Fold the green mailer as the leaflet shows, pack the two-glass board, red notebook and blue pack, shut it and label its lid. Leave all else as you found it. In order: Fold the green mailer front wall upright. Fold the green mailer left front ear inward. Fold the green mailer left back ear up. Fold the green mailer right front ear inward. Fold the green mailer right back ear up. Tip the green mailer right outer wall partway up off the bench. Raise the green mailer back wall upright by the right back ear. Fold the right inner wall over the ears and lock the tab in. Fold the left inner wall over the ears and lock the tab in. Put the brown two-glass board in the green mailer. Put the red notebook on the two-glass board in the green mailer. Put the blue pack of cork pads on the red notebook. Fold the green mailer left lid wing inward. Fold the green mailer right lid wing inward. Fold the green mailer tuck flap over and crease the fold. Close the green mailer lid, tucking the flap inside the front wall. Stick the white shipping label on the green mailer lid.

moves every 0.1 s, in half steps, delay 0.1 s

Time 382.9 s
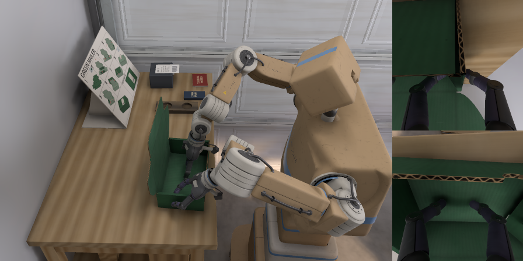C542 R489745469479598501490499401046t500469646i500532647e535655509 L480738429433574508488500401044t500527646i500466647e521653384

L504524502t500498500
L503522499t500496500i500500499
L503514499498500499500i500502500
Ri500504501 L502504501i500504500
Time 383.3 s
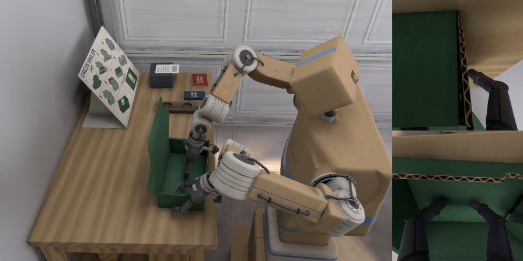C542 R489745469478598501490499401046t500469646i500532647e535655509 L480744429433574508489500401049t500527646i500462646e519656385

Li500505500
Li500505500
Li500505500
Li500505500
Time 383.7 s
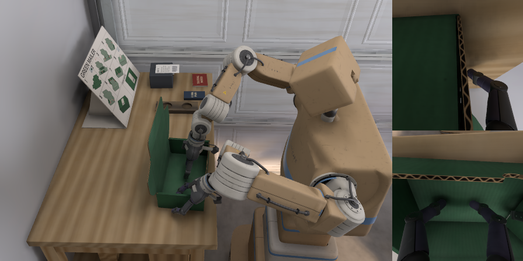C542 R489745469479598501490499401046t500469646i500532647e535655509 L480744429434574508489500401045t500527646i500464646e519656385

Li500505500
Li500505500
Ri500503500
hold
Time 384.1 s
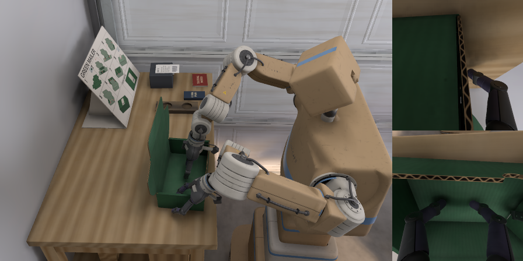C542 R489745469479598501490499401046t500469646i500532647e535655509 L480744429434574508489500401043t500527646i500467647e519656385

hold
hold
Rt500493502 Li500504499
Ri500502501 Lt500496501i500502500
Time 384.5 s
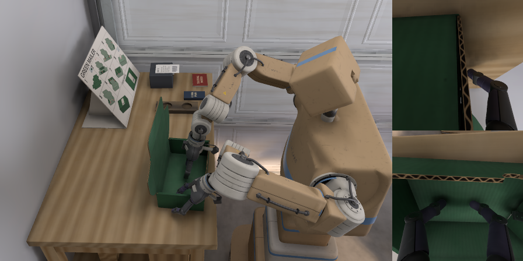C542 R489745469479598502490499401046t500469646i500532646e535655508 L480744429434574508489500401043t500527646i500467647e519656385

Lt500496500i500501500
Lt500495500
Lt500494500i500501500
hold
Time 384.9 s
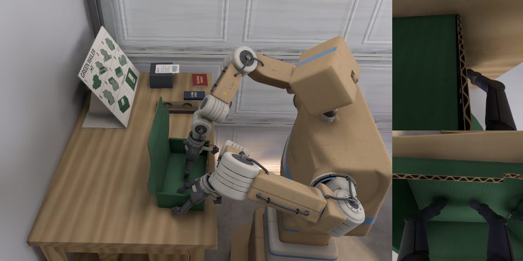C542 R489745469479598502490499401046t500469646i500532646e535655508 L480744429434574508489500401038t500521646i500467647e519656385

Ri500501501 Lt500495500
Lt500495500
Rt500494501 Lt500495500
Lt500495500
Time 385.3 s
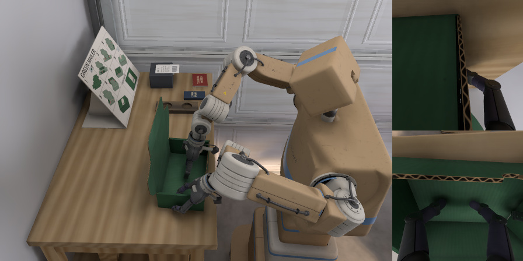C542 R489745469479598502490499401046t500469646i500532646e535655508 L480744429434574508489500401032t500515646i500466647e519656385

Lt500497500
Lt500493497i500513497
Lt500485492i500527492
Lt500477487i500537486
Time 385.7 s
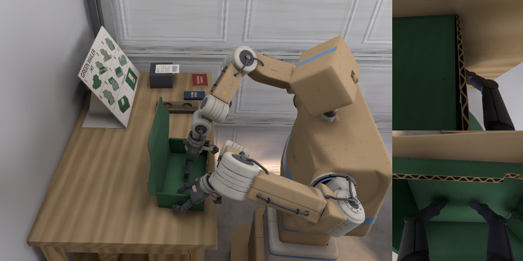C542 R489745469479598501490499401046t500469646i500531646e535655509 L480744429434574508489500401023t500512646i500472646e519656385

Rt500495502 Li500531488
L504496502t500477488i500531488
Ri500501502 Lt500477488i500527489
L504494505i500524490
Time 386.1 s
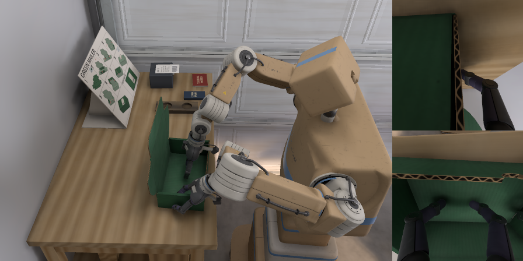C542 R489745469479598502490499401046t500468646i500531647e535655509 L480744428434574507489500401009t500508644i500482644e519657385

Ri500501501 Li500520492
Rt500497501 L503492506t500478488i500519492
Rt500498501i500503501 L503492504
Ri500504501
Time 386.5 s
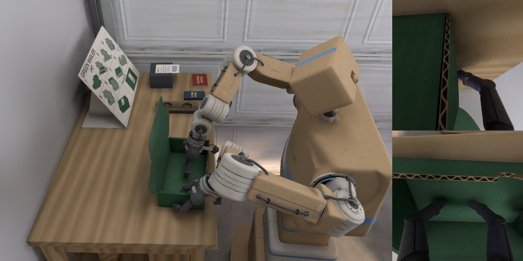C542 R489745469479598502490500401046t500466646i500529647e535655509 L480744428434575507489500401003t500504644i500484644e519657384

Rt500499501 Li500521491
L503492504
Rt500500501i500505501
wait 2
Rt500500501i500505501 L504494505500498509500t500482490i500520492
Rt500501500 L504496505498494517500t500484492i500516494e506502548
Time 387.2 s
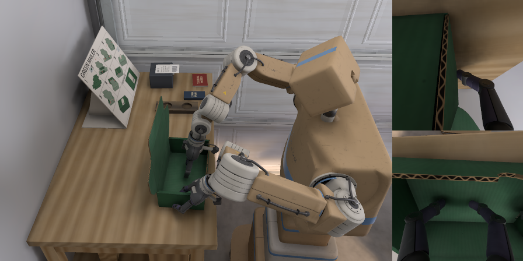C542 R489745469479598502490500401046t500467647i500530647e535655508 L480744428432573507489499401003t500504644i500484644e519657385

L504496505498494521500t500486493i500514495e513498568
Ri500505501 L505498503498494521500t500487493i500512496e520496577
Ri500505501 L504500502498494521500i500511496
L503504504497492523500e522516589
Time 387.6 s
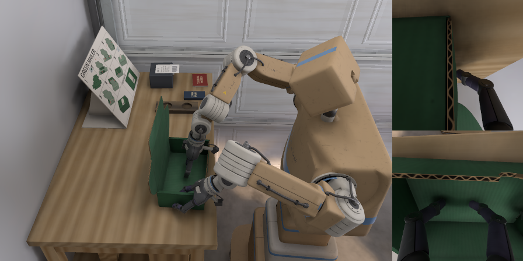C542 R489745469479598502490500401046t500468646i500531646e535655509 L480743428425566504492497400004t500503644i500482645e522655395

L503510504495490522500t500487494i500516494
Rt500501500 L504518505494490520500
Ri500506501 L503524506493490517500t500488495i500516494
L502528505491490516500e507554572
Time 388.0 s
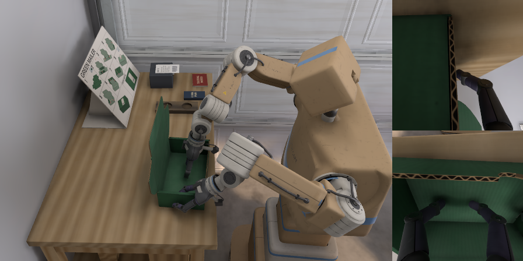C542 R489745469479598502490500400046t500467646i500530646e534655509 L480743428424564502496497400004t500502645i500482645e523654399

Rt500502500 Le506556574
L502528505488492518500t500489494
Rt500503501i500507502
Li500515494
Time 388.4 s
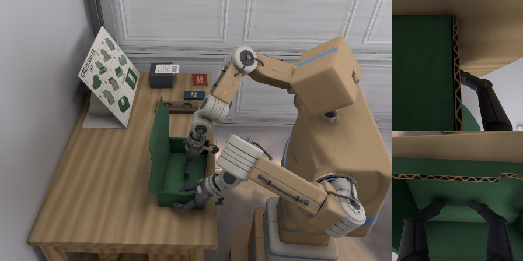C542 R489745469479598502490500400046t500467646i500530646e534655509 L480743428424565502497498400004t500503645i500482645e523655399

hold
hold
hold
hold
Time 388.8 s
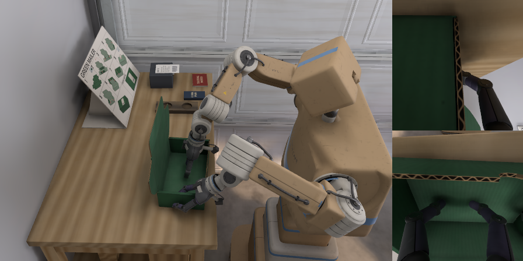C542 R489745470479598502490500401046t500468646i500531646e535655509 L480743428424565501497498400004t500503646i500482645e523655399

hold
hold
Rt500503500
Ri500507502
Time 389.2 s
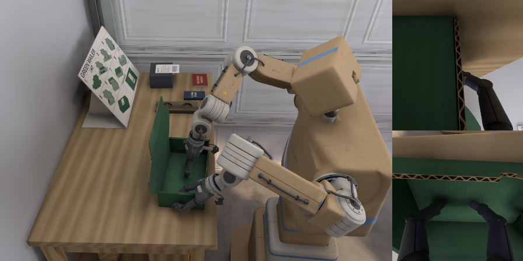C542 R489745470479598502490500401046t500468646i500531646e535655509 L480743428424565501497497400004t500503646i500483645e523655399

hold
hold
hold
hold
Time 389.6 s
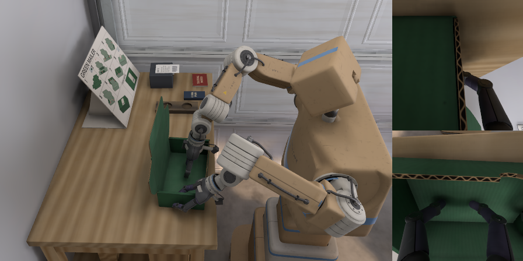C542 R489745470479598502490500401046t500468646i500531647e535655509 L480743428424565500497497400004t500503646i500483645e523655400

hold
hold
L501520503492496519500t500491495i500511496
L501514503495500518500t500497499i500504499e514526562
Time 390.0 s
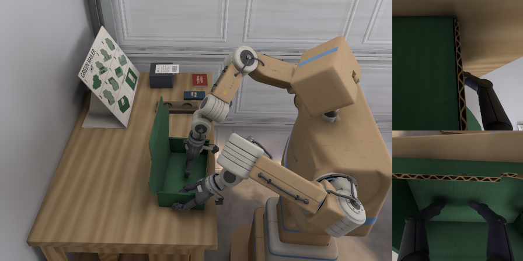C542 R489745470479598502490500401046t500468646i500531647e535655509 L480743428424564501496497400004t500504646i500483645e523655399

L502508501495502518500t500501500i500499500e515514556
L503504499498500517500t500502499i500496500e516510554
Rt500503500 L503504499t500503499i500494500
Lt500522499i500482501
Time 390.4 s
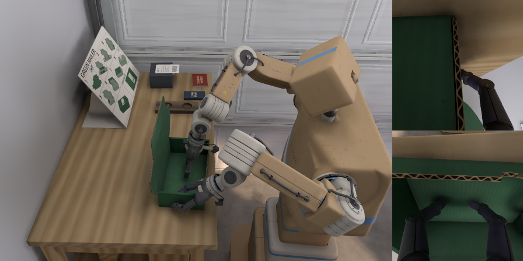C542 R489745470479598502490499400046t500469646i500532647e535655509 L480742429422563503494497400011t500508646i500480645e525653401

Lt500525499i500484501
Rt500502500i500506502 Lt500521500i500491501
Lt500508500i500500501
Rt500496500i500512501 L504506497498498508500
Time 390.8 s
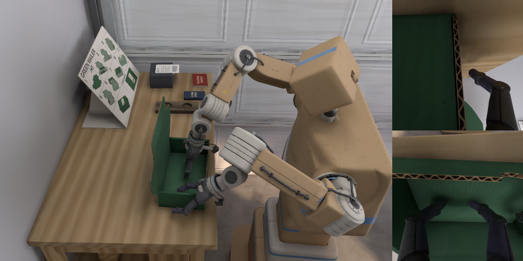C542 R489745470479598501490499400046t500469646i500532647e535655509 L480742429421562502494496400048t500532646i500467646e525653402

Rt500481500i500526500 L503498499501502498500t500499500i500502500
Rt500472499i500537497 L501488498504506488500
Rt500469499i500539496 L499478497503506481500
Rt500473498i500532495 L502472501501504473500
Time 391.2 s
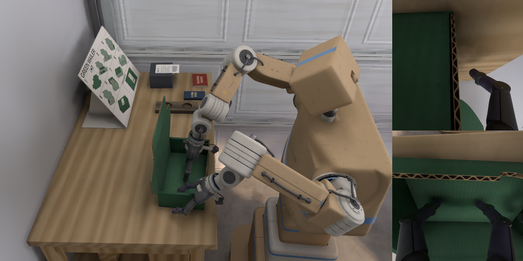C542 R489746469479598501490499400094t500450645i500561646e535656509 L480740428428569505491499400046t500532646i500469647e524650393

Rt500480497i500503499 L507464504498504465500
Rt500488498i500488502 L509456505498504458500
Rt500496499i500484503 L512442507499504452500
R504498505t500516503i500482505 L519430508501502448500e522470468
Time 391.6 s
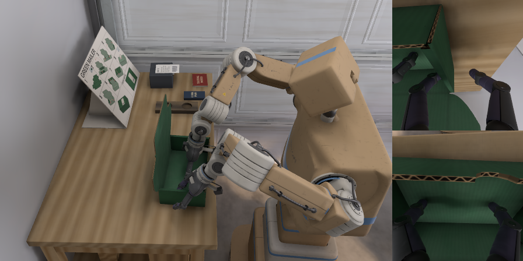C542 R489746469479598501490499400120t500430643i500567644e534656509 L482733429450587506489500401046t500531646i500469647e526643380

R503466506t500531503i500470504 L520420509503504452500e523470483
R503428506t500540501i500458501 L518422509506504460500
R503400506500502500500t500529498i500465498 L511446506506504476500
R505400507t500486500i500514499
